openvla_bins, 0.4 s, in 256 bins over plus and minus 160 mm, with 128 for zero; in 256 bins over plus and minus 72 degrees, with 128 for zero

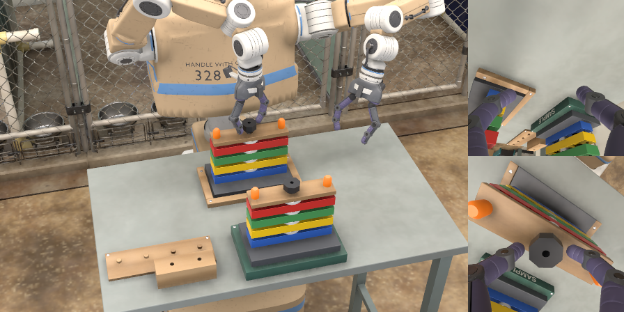R 40 -83 1847, 1 77 64, 73 -44 53, 48, tips 0 -33 146, 0 32 146. L 311 -64 1908, -26 90 35, 75 42 -52, 70, tips 0 44 146, 0 -43 147. Base. Camera 2168, -1 -77 -64

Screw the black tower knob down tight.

128 128 128 127 66 76 98 128 128 128 128 128 128 128 128 128 128 128 128 140 128 128 128 128 128 128 128 128 128
